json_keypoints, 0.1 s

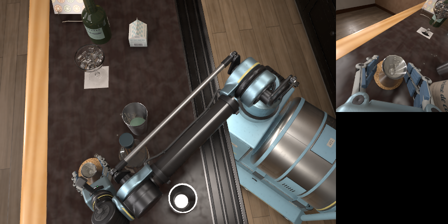R 565 745 52, 72 -24 -65, -31 -95 0, 82. Camera 251 722 1052, 22 -28 -93, -79 -61 0
{"arm": {"points": [477.6, 773.8, 129.5, 580.5, 793.4, 52.0, 548.6, 696.9, 51.8]}}

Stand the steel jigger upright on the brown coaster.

{"arm": {"points": [463.6, 778.5, 142.7, 566.6, 798.2, 65.2, 534.7, 701.7, 65.0]}}
